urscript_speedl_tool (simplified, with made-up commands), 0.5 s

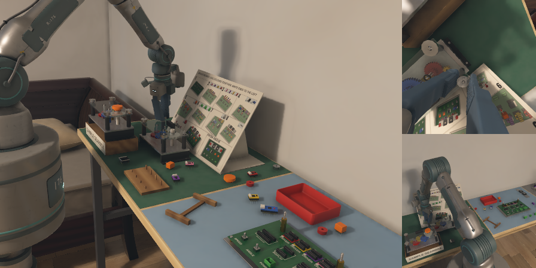R -122 461 1436, 5 99 13, 45 -14 88, 22. Base. Camera 1363, 2 35 94, 100 -5 0

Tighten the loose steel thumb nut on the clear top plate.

speedl(in_tool([0.007, 0.005, 0.001, 0.00, 0.07, -0.50]), a=5)
rq_move(149)
set_base([0.000, 0.000, 0.000])
